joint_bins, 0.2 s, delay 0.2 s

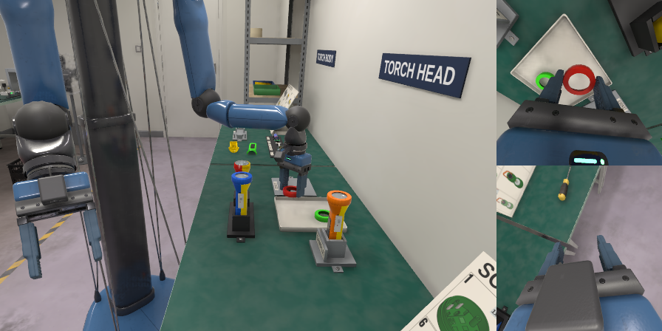R joints 14 -6 113 0 -65 -1, 529 -327 220, 65 -16 -74, -23 -97 0, 66. L joints 17 3 91 0 -94 70, 438 325 94, 0 0 -100, -100 5 0, 57. Torso joints 828. Base. Camera 969 -407 511, -66 66 -36, 70 71 2

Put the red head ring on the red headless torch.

128 128 128 128 128 128 179 123 118 162 130 104 184 148 128 128 128 128
